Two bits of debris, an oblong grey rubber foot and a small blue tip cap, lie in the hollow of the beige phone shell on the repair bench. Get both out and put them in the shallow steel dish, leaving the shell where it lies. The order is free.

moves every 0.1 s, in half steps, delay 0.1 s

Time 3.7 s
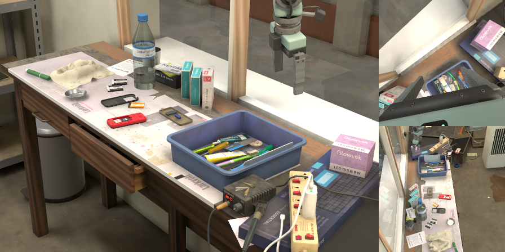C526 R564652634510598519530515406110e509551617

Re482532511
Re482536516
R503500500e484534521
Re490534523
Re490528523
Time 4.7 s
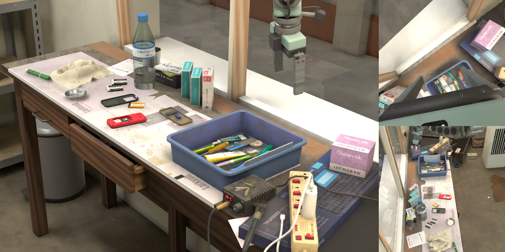C526 R564652634510598519530516406110e503568626

R474510520500500497460e467548548
R459518530501500493460
R453520533501500487500
R452520535501502484460
R451520536501502482460
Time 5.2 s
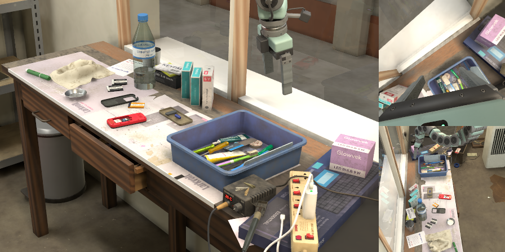C526 R557655640516597520531514406098e492580639

R448520536500502476460
R447522538502502472460
R441524541503502467460
R438522541503502464461
R434524543504502463500
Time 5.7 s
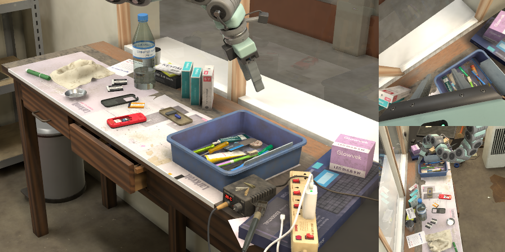C526 R543660650538590521532509406053e465595659

R434524545504500463500
R430526550504496463500
R425528553505492464500
R419530556506490473500
R416532559502486486500
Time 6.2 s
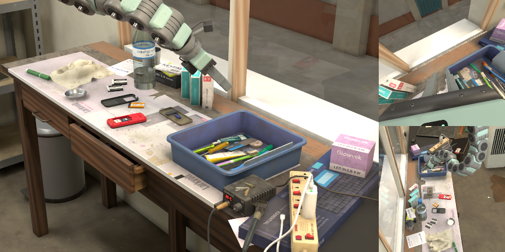C526 R524667662564572526536502407023e430605673

R415534563500482494500
R415536563501480499500e421514504
R417542565501482499500e425514502
R423546560500484500500e432512500
R428554561501486501500e443514500
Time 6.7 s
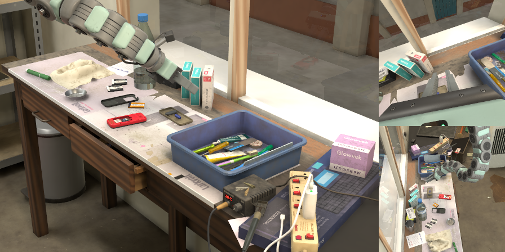C526 R501676678565567537550500414023e407609676

R437564557500488500500
R462564541
R486558528
R502538510
hold
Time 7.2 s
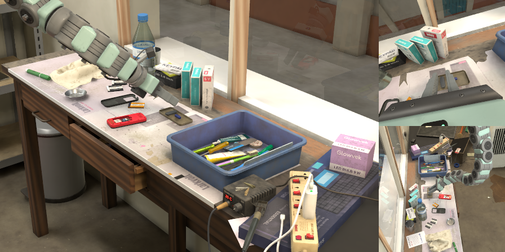C526 R488692691562566542557500418023e397614675

hold
hold
hold
R499502501500498500500
R497506503
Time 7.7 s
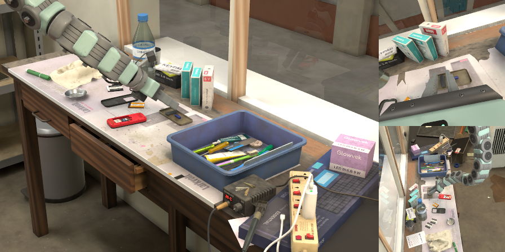C526 R488694692561567542557500418023e398615674

R497510503
R499510504
R499508504
R500510503
R500510500
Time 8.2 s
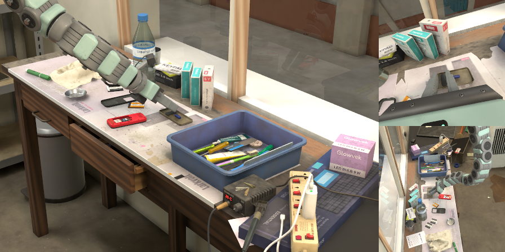C526 R487697693561567543558500418023e398616673

R500508500
R500508500
R500508500
R501508499
R500508500
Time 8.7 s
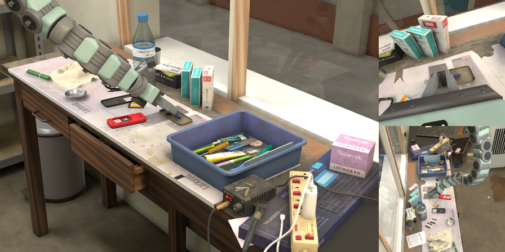C526 R487699693561567543558500418023e399617672

R499508499
R497500500
hold
R499500501
hold
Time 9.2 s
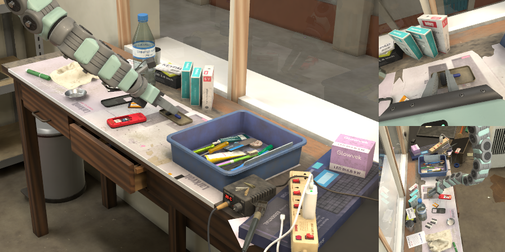C526 R488699693561567543558500418023e399618672

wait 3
R500498500500500500487
hold
hold
R500500500
hold
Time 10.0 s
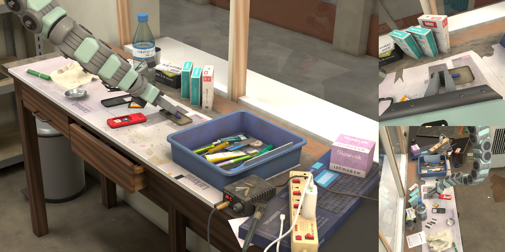C526 R487699693561567543558500418015e399617672

hold
R500500500500500500495
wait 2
R499480501
R493460502
R472446510500496500500
R449444521500492500500
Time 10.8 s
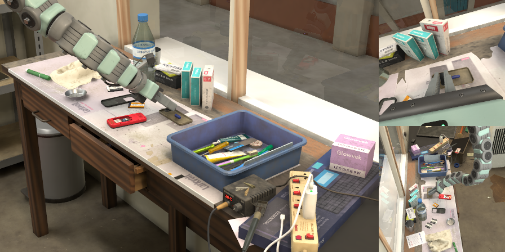C526 R487696693561567543558500418014e397615675

R424454530501488501500
R412468534501486499500
R401484537500486500500
R401492540500486500500
R401496540500484500500
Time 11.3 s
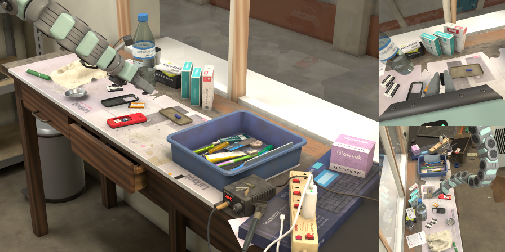C526 R467684700556568548566500425014e381605680

R400500539501484501500
R400500539501484501500
R403500538500486500500
R401502537500486500500
R401504537500486500500
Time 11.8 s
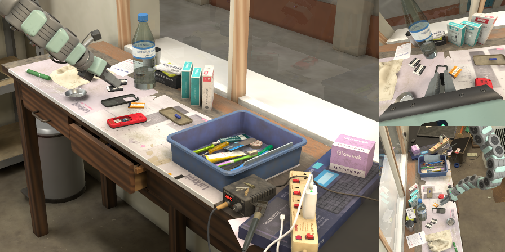C526 R440683710548568555575500434014e363599680

R405504535500484500500
R403506538499484501500
R405514535499488501500
R417520532500490500500
R441530520500492500500
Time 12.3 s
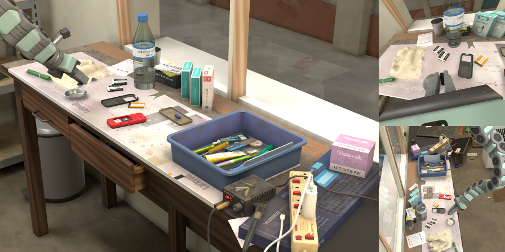C526 R416685719541568560583500444014e349592679

R468534511
R489522503
hold
hold
hold
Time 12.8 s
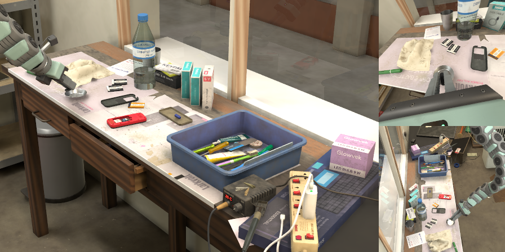C526 R405691723538568562585500448014e346595675

R509510517
R517520532
R517524529
R506526514
R503522506
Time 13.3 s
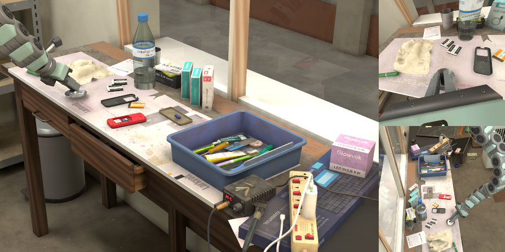C526 R408695728539568562585500447014e349598678

R503516500500500500510
R499508499499500501505
hold
hold
hold
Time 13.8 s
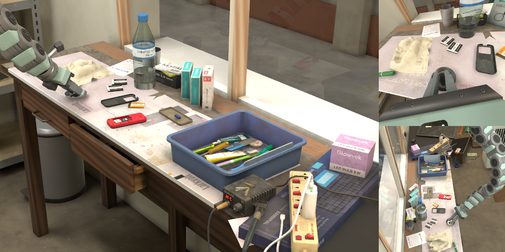C526 R408698728538568562585500447023e351600677

hold
hold
hold
hold
R500474497
R505446488
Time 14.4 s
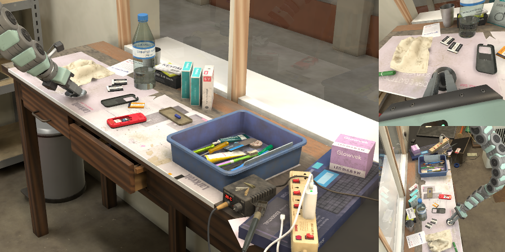C526 R408698728538568562585500448019e351600677

R528434472501506499500
R560438458501510499514
R583454448501512499500
R598472446501514499500e538514494
R607486446501514499500e546528488
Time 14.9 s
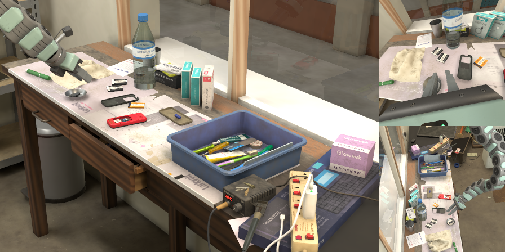C526 R421683719542569559581500442028e351591681

R605492447501514499500e549536479
R601496446501514499500e547536475
R600498447501514499500
R602500447500516497500
R601500449500516500500
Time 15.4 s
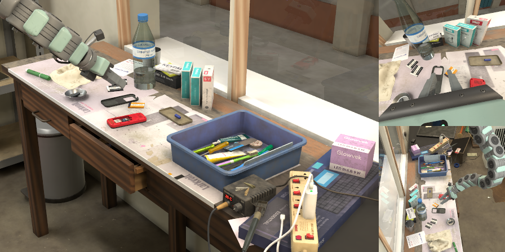C526 R449682704550568554573500432033e365601676

R601500449500514500500
R602502447500514500500
R598508449500514500500
R600514453499514499500
R594528459499512499500
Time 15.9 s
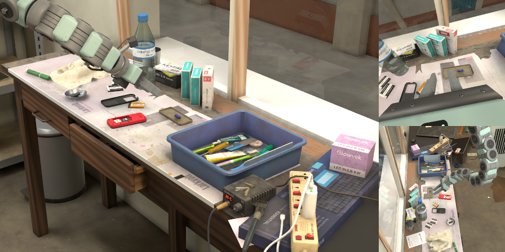C526 R476683690557567547563501423033e384609672

R588538466500510500500
R560546482500506500500
R532544497
R510530501
hold
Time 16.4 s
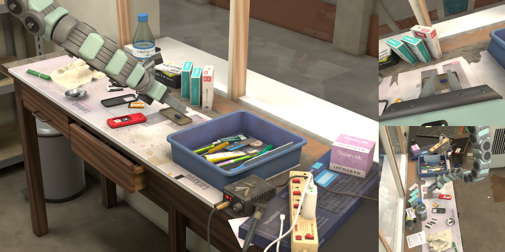C526 R493694685561567544558500419033e401617666

hold
hold
hold
hold
R500508503
R501516501
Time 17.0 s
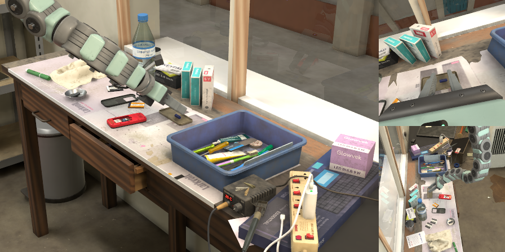C526 R493695685560567543558500419033e402618666

R500516500
R501514499
R503510500
R503506497
hold
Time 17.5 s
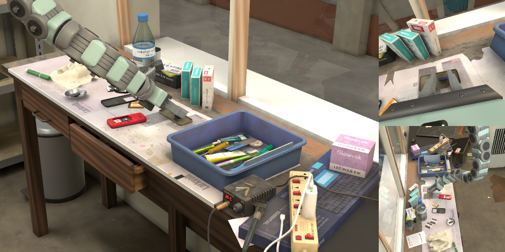C526 R493698685560567543558500419033e403619665

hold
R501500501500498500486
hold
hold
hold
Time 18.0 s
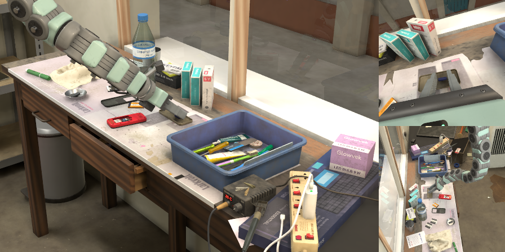C526 R493699685560567544559500419026e403620664

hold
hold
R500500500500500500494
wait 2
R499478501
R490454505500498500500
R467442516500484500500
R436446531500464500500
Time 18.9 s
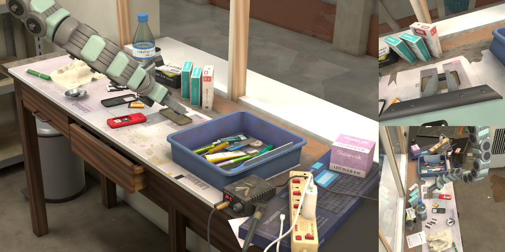C526 R493694685560567544559500420023e402617667

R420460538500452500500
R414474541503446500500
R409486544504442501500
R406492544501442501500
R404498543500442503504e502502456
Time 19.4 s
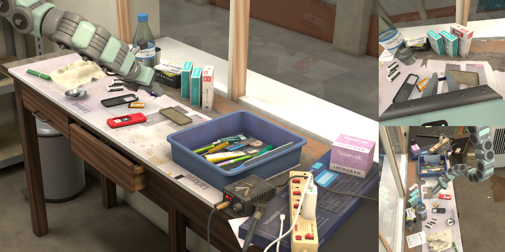C526 R472684695537567564587499450024e395614659

R404500543501442501500
R407500540500442500500
R406498541501442501500
R407500540501442501500
R405502538499442501504
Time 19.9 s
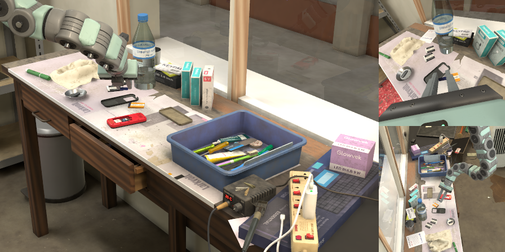C526 R447684706500568573600499500023e395615652

R407502540499442501500
R407504540501442501500
R408512538501444501500
R408520535500450500500
R430530526500468500500
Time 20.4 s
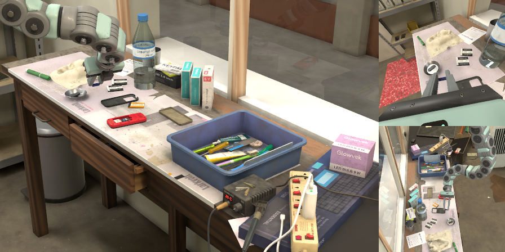C526 R423685716464568564587500550023e401616653

R457534515
R482522505500496500500
R496508502
hold
hold
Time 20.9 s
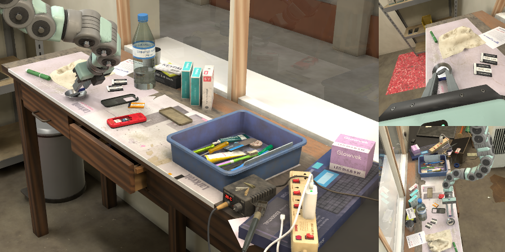C526 R413691720454568557578500562023e402617656

R488504513
R480510525
R483518522
R491524510
R496520504
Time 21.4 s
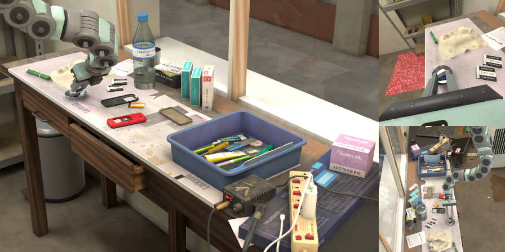C526 R410694724454568557578500562023e401618658

R499514501499502499510
R499508501500502500504
R499502501500500500500
R500500500
hold
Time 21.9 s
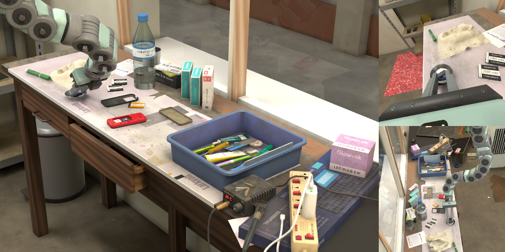C526 R409697725455568558579500562023e402619658

hold
hold
hold
R503478494e497494489
R508454488500500500540
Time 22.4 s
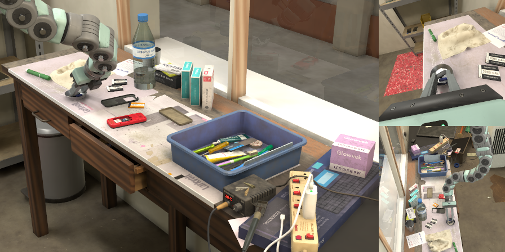C526 R409697725455568557579500562027e402619658

R519436476500500500540
R531428466500500500540
R542432454500500500540e521486457
R542440449501500501540e541494432
R536454454e538494437
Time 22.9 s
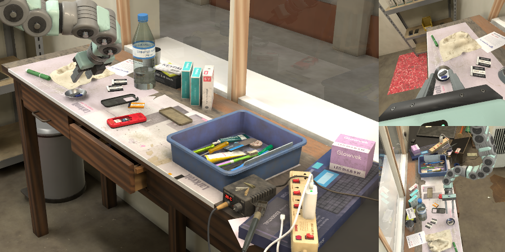C526 R415681717455569557579500561044e401614652

R524466468e532494456
R513480485e522496476
R505494494500498500500
hold
hold
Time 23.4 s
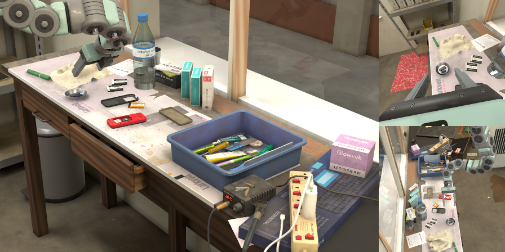C526 R421673710455568557579500562075e407613642

hold
hold
R503500500
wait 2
R501500501
hold
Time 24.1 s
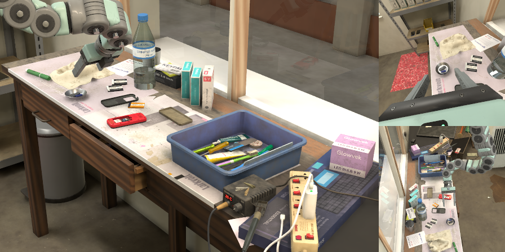C526 R421673710455568557578500562075e407613642

hold
hold
hold
hold
hold
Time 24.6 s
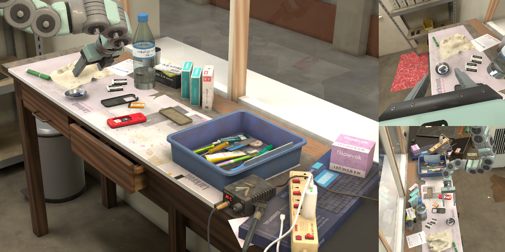C526 R421673710455568557578500562075e408613642

hold
hold
hold
hold
hold
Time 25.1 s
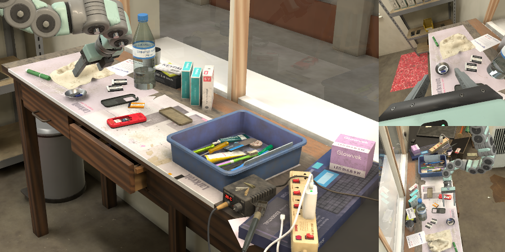C526 R421673710455568557578500562075e408613642

done
